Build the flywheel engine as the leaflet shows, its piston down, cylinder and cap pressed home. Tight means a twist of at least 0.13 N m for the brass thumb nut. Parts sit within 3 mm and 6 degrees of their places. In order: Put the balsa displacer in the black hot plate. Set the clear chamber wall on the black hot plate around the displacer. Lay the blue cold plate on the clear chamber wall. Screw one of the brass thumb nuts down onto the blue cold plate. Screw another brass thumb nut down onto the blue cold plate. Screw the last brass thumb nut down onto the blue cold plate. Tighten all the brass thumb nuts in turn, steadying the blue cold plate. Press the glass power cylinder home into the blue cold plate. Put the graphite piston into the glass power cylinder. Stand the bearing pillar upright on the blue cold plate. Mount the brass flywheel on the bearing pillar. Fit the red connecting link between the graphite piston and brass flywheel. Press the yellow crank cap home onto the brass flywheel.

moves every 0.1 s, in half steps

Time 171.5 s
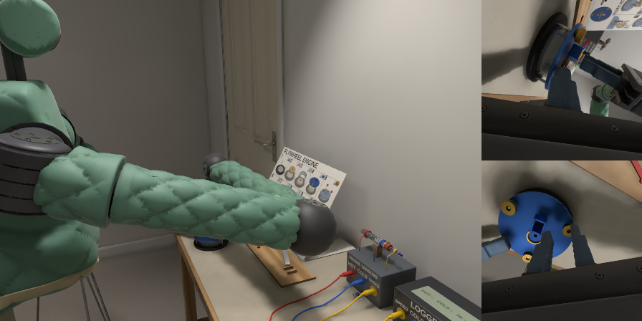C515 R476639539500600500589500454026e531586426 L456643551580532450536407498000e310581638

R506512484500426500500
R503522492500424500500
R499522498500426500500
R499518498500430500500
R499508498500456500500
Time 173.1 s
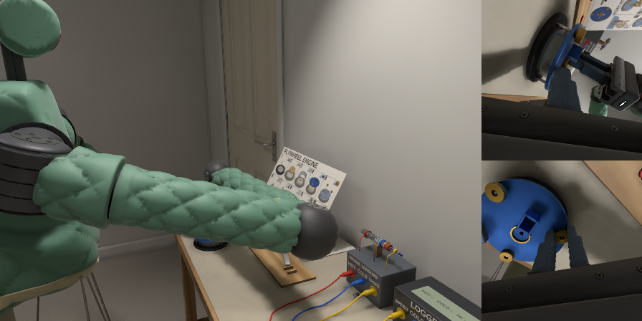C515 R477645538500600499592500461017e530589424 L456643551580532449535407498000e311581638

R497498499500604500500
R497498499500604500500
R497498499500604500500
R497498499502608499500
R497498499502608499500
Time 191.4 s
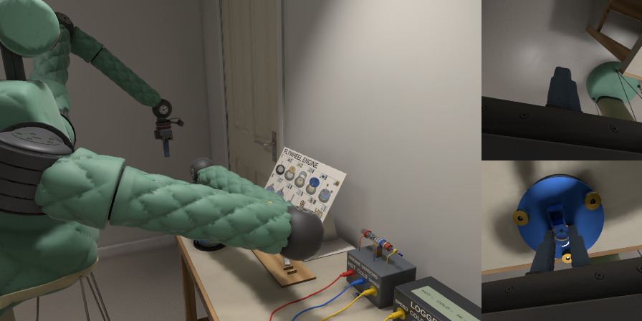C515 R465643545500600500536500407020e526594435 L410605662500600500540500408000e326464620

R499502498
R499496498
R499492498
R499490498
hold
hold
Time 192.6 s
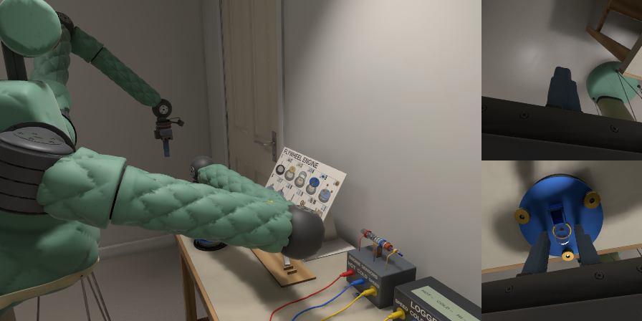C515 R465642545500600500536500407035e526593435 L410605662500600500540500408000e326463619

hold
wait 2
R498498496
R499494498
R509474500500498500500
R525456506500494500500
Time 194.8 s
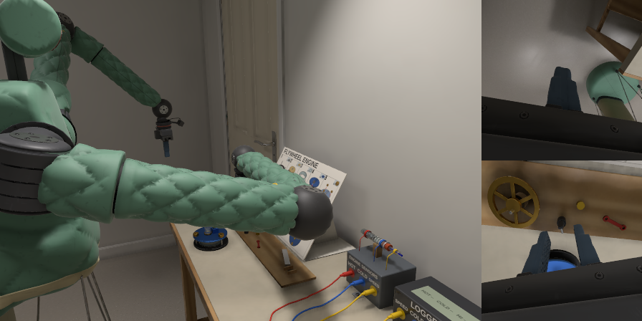C515 R499638558500600500564500423025e530582435 L410605662500600500540500408000e326464619

R497528499
R497528499
R499522498
R498514496
R498506496
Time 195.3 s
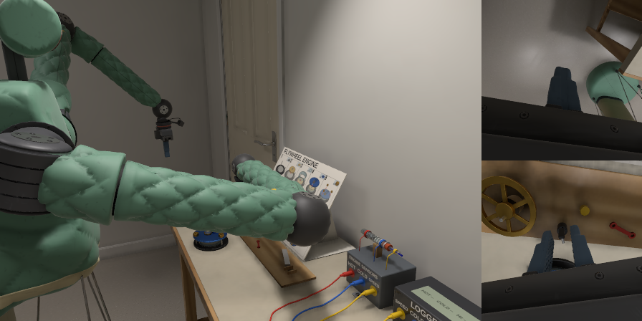C515 R499645558500600500565500424025e529586435 L410605663500600500540500408000e326464619

hold
hold
hold
R499498498500500500475
hold
hold
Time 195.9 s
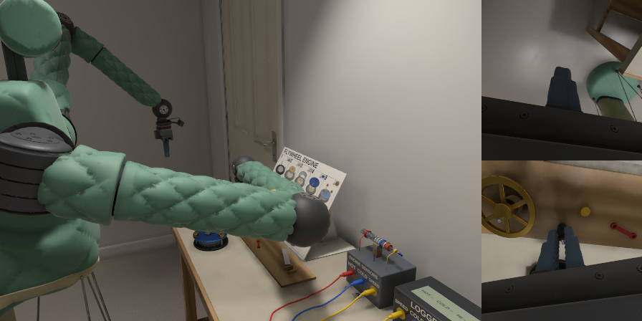C515 R499646558500600500565500424007e529586435 L410605663500600500540500408000e326464619

hold
hold
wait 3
R493470494500502500500
R481446491500506500500
R451444481500514500500
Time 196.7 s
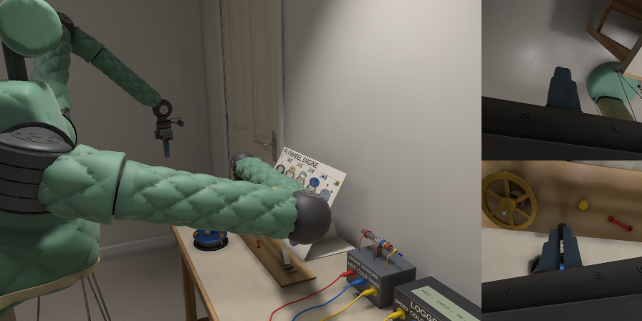C515 R497640557500600500563500422007e529584435 L410605663500600500540500408000e326463619

R423452468500522500500
R409456461500526500500
R405458463500526500500e497502512
R408462464500524500500
R416470467498524501500
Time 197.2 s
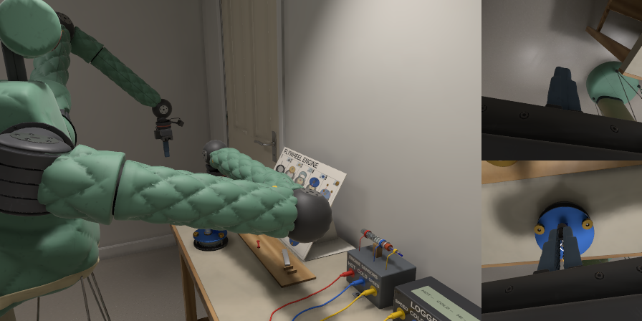C515 R474629548501600501544500410007e530584435 L410605662500600500540500408000e326464619

R442496476499516503500
R472520487501508502500
R490520494
hold
hold
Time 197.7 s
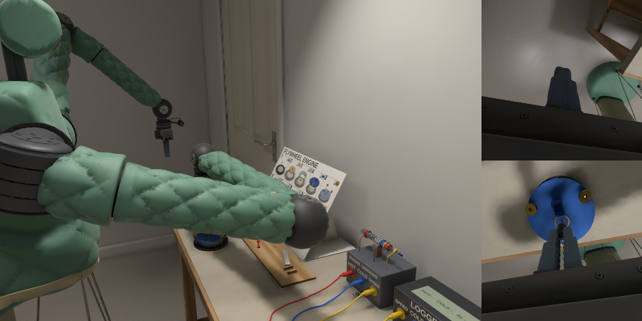C515 R466631545500600500536500407007e528587436 L410605662500600500540500408000e326464619

hold
R497502499497500499500
R497508499
R499510498
R499510498
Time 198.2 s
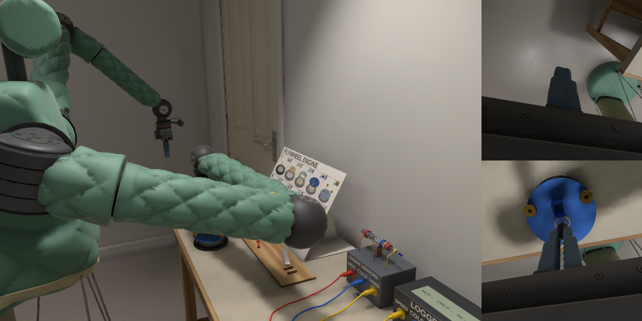C515 R466633545500600499536499407007e528588436 L410605663500600500540500408000e326464619

hold
hold
hold
R499510498
R499522498
R499526498
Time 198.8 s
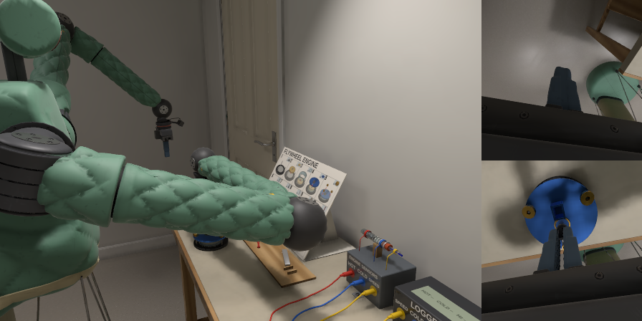C515 R466636545500600499536499407007e527589436 L410605662500600500540500408000e326464619

R499522498
R499518498
R499514498
R499510498
hold
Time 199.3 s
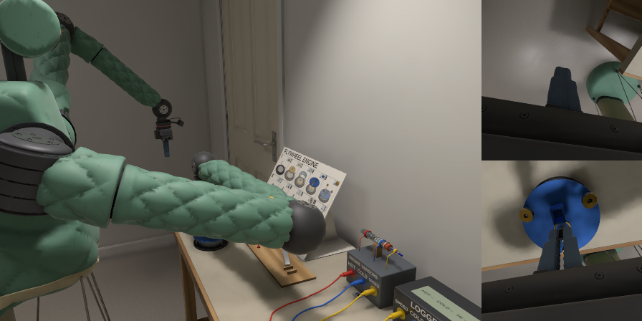C515 R466639545500600499536499407007e527591436 L410605662500600500540500408000e326464619

hold
R499504498
R499498498
hold
R498496496
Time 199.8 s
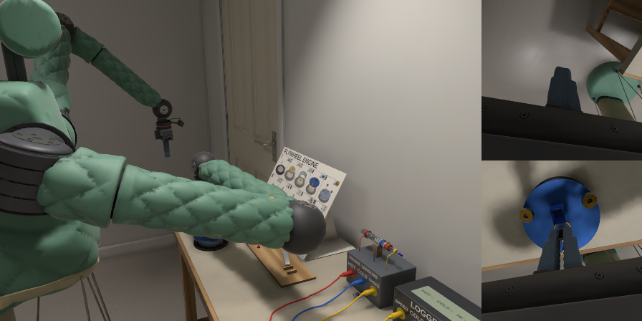C515 R466639545500600499536499407007e527591436 L410605663500600500540500408000e326464619

hold
hold
R499496498500500500515
hold
hold
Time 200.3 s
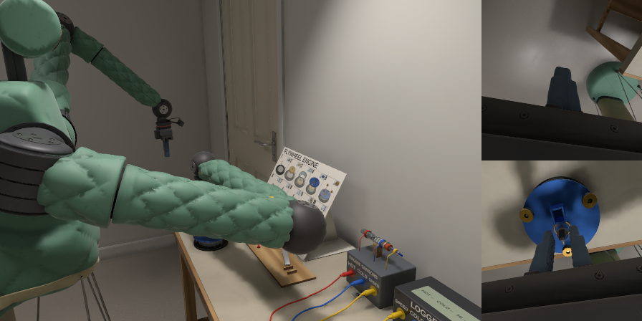C515 R466638545500600499536499407022e527591436 L410605663500600500540500408000e326464619

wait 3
Le503520516
Le484536523
Le469552528
Le463558530
Le465560530
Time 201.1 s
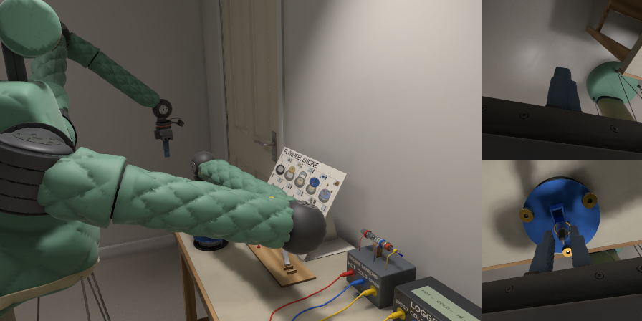C515 R466639545500600499536499407022e527591436 L410605663500600500540500408000e318471622

Le467560529
Le469564528
Le468566526
Le473568526
Le474568525
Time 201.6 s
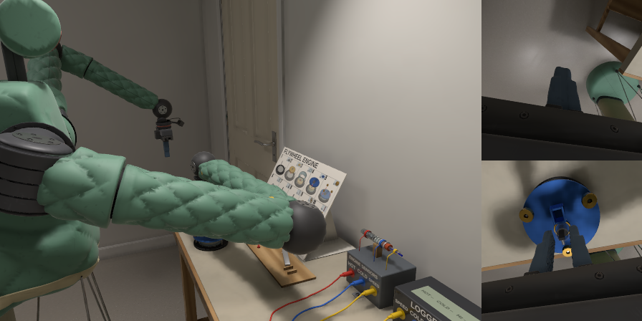C515 R466639545500600499536499407022e527591436 L410605662501600500540500408000e307484626

Le474568524
Le477566522
Le480570523
Le482570522
Le485570520
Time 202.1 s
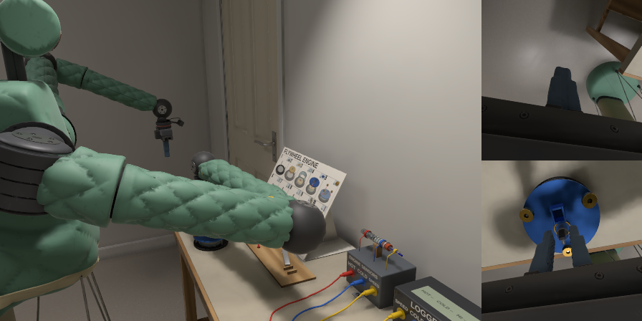C515 R466638545500600499536499407022e527591436 L410605663501600500540500408000e299498629

Le486566518
Le491566518
Le492564517
Le494562516
Le496560515
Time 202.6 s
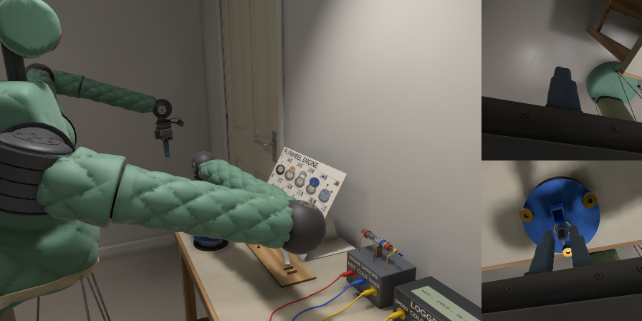C515 R466638545500600499536499407022e527591436 L410605663501600500540500408000e293510630

Le500552513
Le501550513
Le501552513
Le503548512
Le505544511
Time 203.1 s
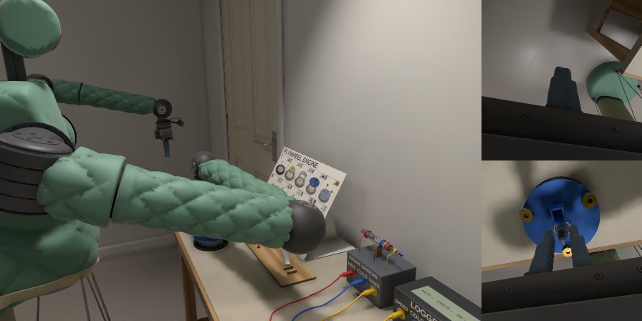C515 R466639545500600499536499407022e527591436 L410605663500600500540500408000e290520631

Le505544511
Le505544511
Le507538510
Le509534509
Le509536509
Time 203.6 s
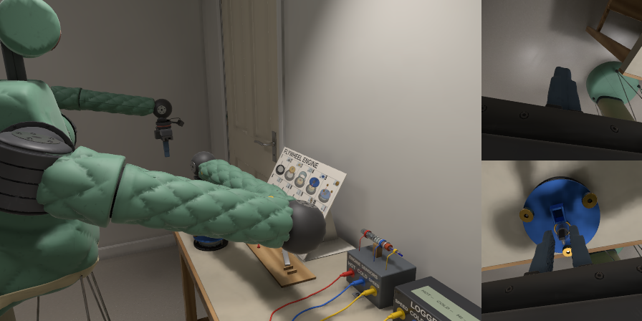C515 R466639545500600499536499407022e527591436 L410605663500600500540500408000e289527632

hold
Le511526508
Le508530507
hold
hold
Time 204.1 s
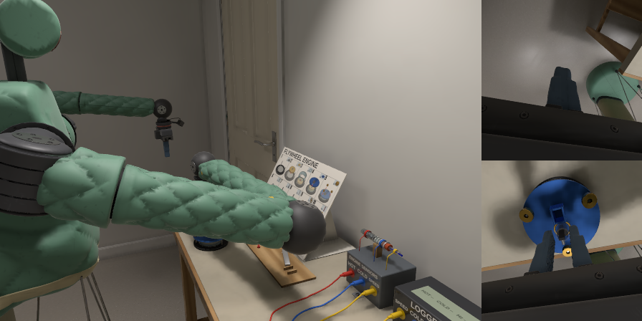C515 R466639545500600499536499407022e527591436 L410605663501600500540500408000e288532632

hold
hold
R504476485 L516500473501494502532
R512456470 L535506448501490502500
R529458444 L552510427498486501500
R541470419500498500500 L559512419498482501500
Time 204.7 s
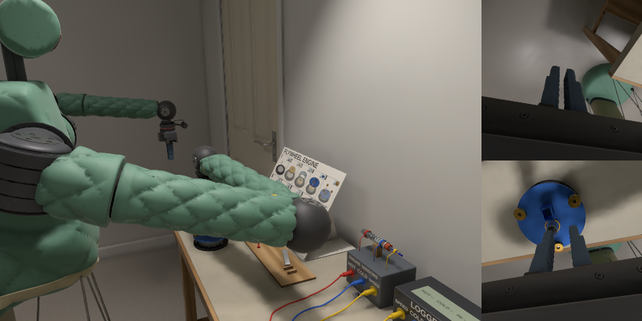C515 R469632539500600499536499407022e530587429 L417607654500600500546500411019e293535635

R546474405 L564514410498482501500
R545474408 L561514414498482501500
R544474411 L560514416498482501500
R544476411500498500500e508474399 L560514416498482501500
R545478408e502472397 L560514416498482501500
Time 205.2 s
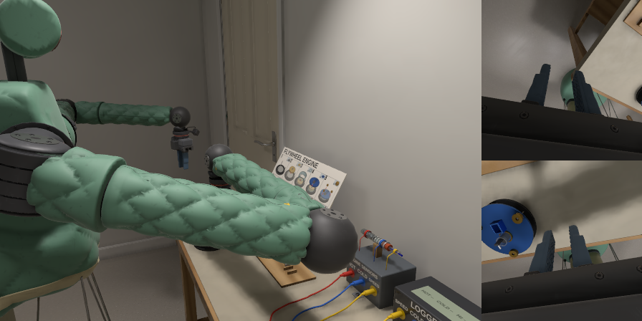C515 R482626515500600500537500407022e534581400 L435611631498600498561500421032e310547643

R547476407e497474395 L563514413498482501500e587550525
R545476408e492476398 L561514414498482501500
R547474407 L562514411498482501500
R547474407 L562516411498482501500
R543476409500498500500 L562514416500482500500
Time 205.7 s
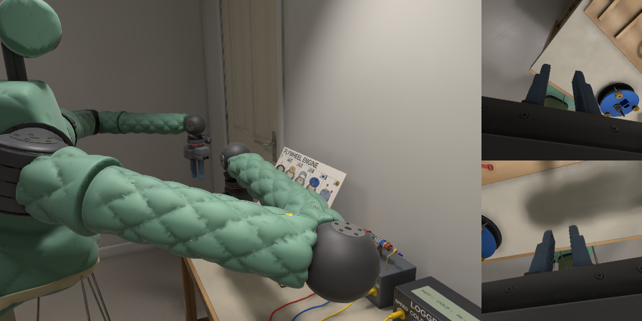C515 R495620490500600500538500407022e531574369 L453616608498600497574499433032e333560648

R545476408 L560514416498482501500
R545476408 L559514415498482501500
R546476410e463468403 L562514416497482499500e606546494
R546476410500498500500e458466407 L562514416498482501500e608546489
R543476409 L562514416500482500500e610546484
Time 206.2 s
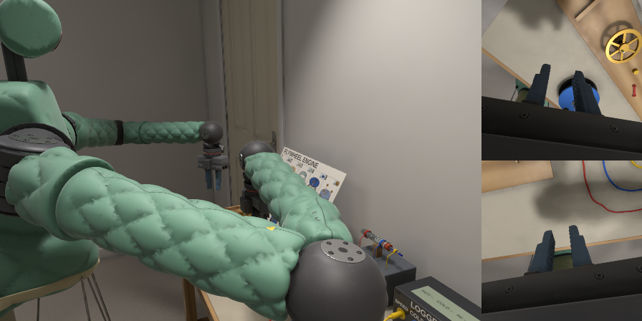C515 R509614465500600500539500408022e521566340 L470621585498600495585499447032e360572647

R543476409 L561514414500482500500
R545476408 L560514412498482501500
R546474410 L561514414498482501500
R546476410 L562516416497482499500
R541478414500498500500 L560514416497482499500e600534459
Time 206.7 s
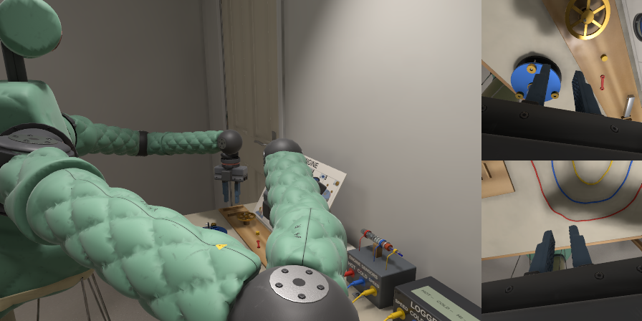C515 R522608441500600500539500408022e506559316 L488626562498600493593499462032e388584640

R535480428 L562514416498480501500
R524484451 L561514418500482500500
R511490477 L561516418500482500500
L561516418497482499500
R496496502 L559516419497482499500
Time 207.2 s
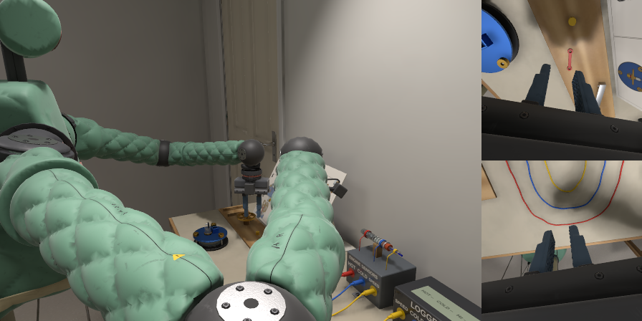C515 R528605429500600501540501408022e497555307 L506630539498600492598500479032e414593627

L559514419498482501500e586522438
L559512415498482501500
L560514416499482498500
L556518423499482498500
L551522430497484499500
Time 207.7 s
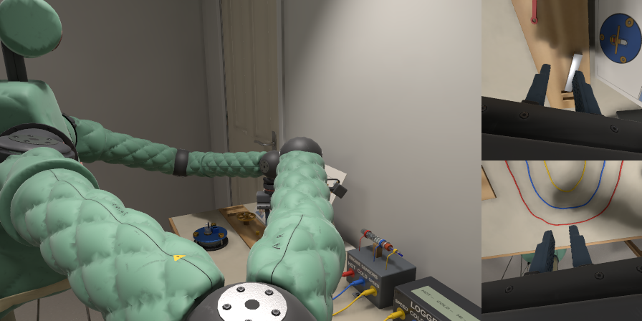C515 R528605429500600500540500408022e497555307 L523635517499600491600501496032e435599610

L531532454498490501500e538520453
L512538483
L501524497
hold
hold
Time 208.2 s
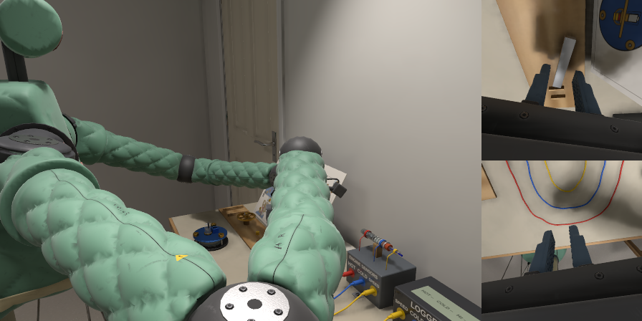C515 R528605429500600500540500408022e498555307 L528643510499599490600501501032e439603604

hold
hold
R498498501
R497498504 L497498504
R496498506 L496498506
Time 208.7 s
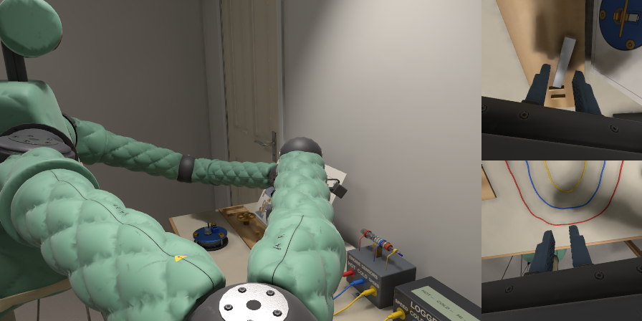C515 R528605429500600500540500408022e498555307 L528643510499599490600501501032e439603604

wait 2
R498496501
hold
L498500501
L499512503499498498500
L501528502
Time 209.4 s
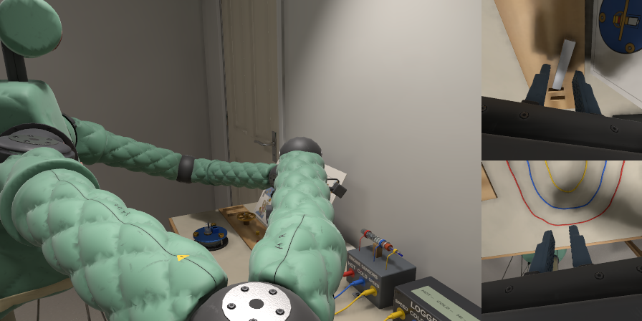C515 R528605430500600500540500408022e498555307 L528644511500599490600501501032e438603604

L501534502501500497500
L500530500
L497522499
L497514499
L498506501
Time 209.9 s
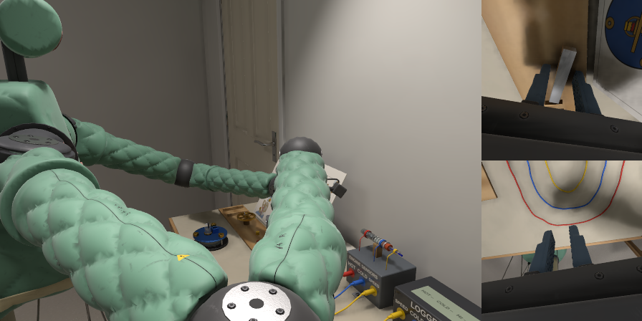C515 R528605430500600500540500408022e498555307 L528652511500600490600500501032e437607603

hold
hold
hold
L498496501500500500468
hold
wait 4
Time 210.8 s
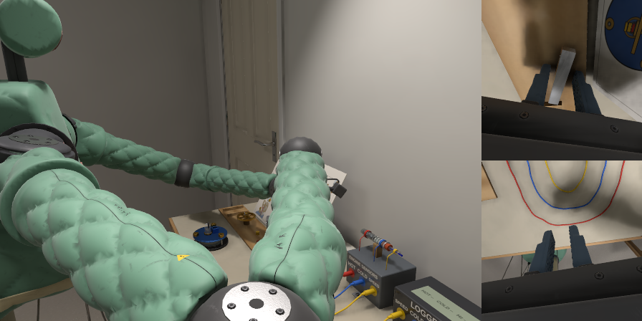C515 R528605430500600500540500408022e498555307 L528652511500600490600500501030e437607603

hold
hold
hold
hold
L493474503496506497500
L487452506495514494500e497480517
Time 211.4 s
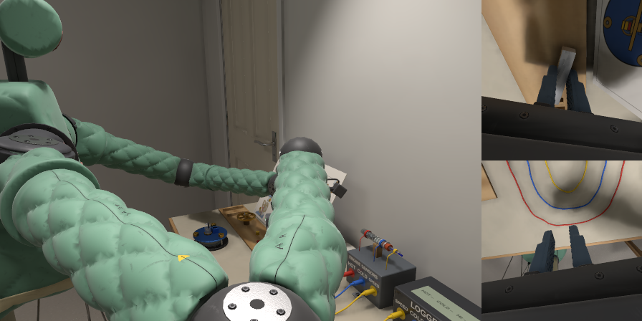C515 R528605430500600500540500408022e498555307 L528649511502599489600498498015e436607604

L477456513491528486500e478480533
L466470518488544479500
L462478522484552476500
L462480522484554475500
L462482522484552475500
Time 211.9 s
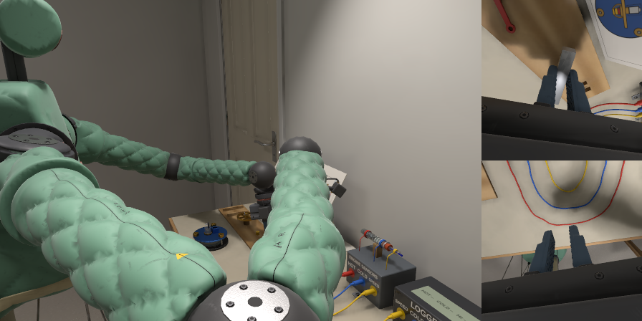C515 R528605430500600500540500408022e498555307 L519642516514595474588476458015e423604616

L460480523485552474500
L459478521487552473500
L459480521488552470500e436492539
L459480521487550468500
L458478524488548466500
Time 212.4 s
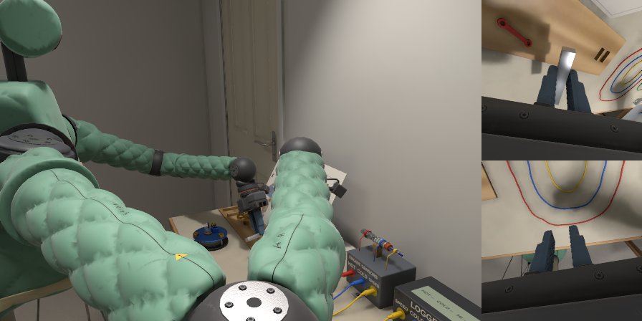C515 R528605430500600500540500408022e498555307 L508637522522586454548450428015e403602628

L460480523490546465500
L462480522492546464500
L463482520494542463500
L466482518493534466500
L466482518493534466500
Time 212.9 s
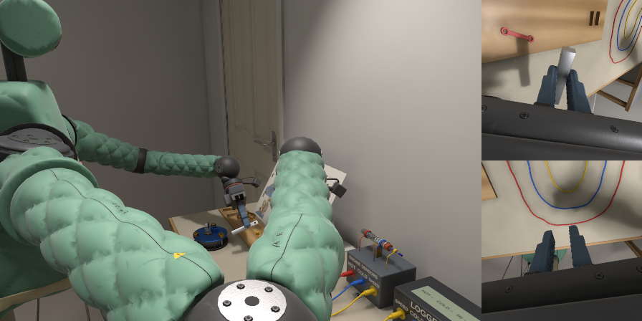C515 R528605430500600500540500408022e498555307 L499632527529574439500437423015e384600635

L466480521495536461500
L462480522496536458500
L460478523496536453500
L458478524497534451500
L458478524497532451500
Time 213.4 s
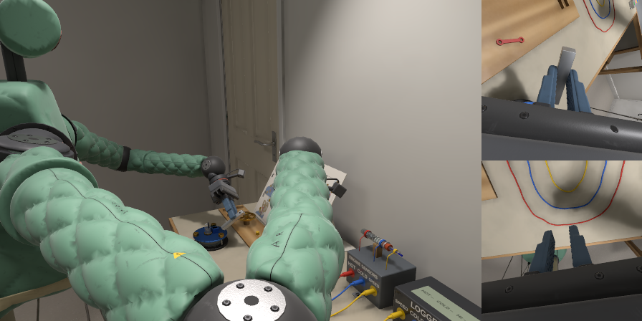C515 R528605430500600500540500408022e498556307 L488627533535559427450446433015e364598639

L460478523498530448500e435492507
L460478523499530445500e435498502
L458476524499528445500e435504498
L458476524498526444500
L460478523498524444500
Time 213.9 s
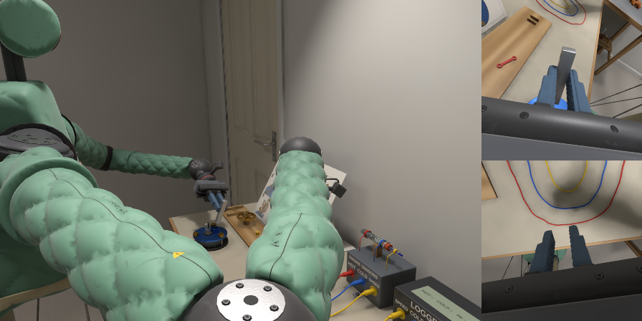C515 R528605430500600500540500408022e498556307 L478621540539539417415481451015e344597640

L460480523499524445500
L462490522498522448500
L466506518497518457500
L478524510498512472500
L492534502
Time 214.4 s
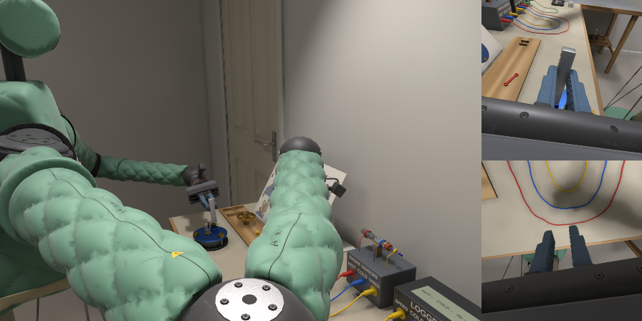C515 R528605430500600500540500408022e498556307 L470623544537523410407514465015e330603635

L499524498e508514494
L499508498502500499500
hold
hold
hold
hold
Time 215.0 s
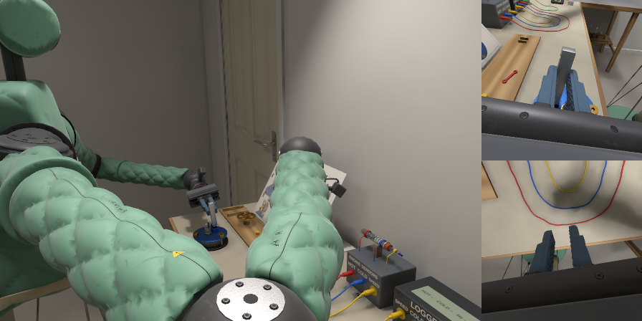C515 R528605430500600500540500408022e498555307 L470626544537524410407514465015e330604634

hold
L499496498
hold
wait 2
L497504504504502503500
L495510509506502504500
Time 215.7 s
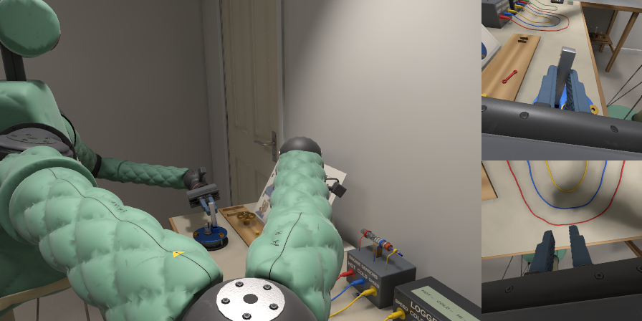C515 R528605430500600500540500408022e498555307 L470626544536525410407514466015e331604635

L496510506
L496508500501500502500
L496504495
L496502495
L495502494
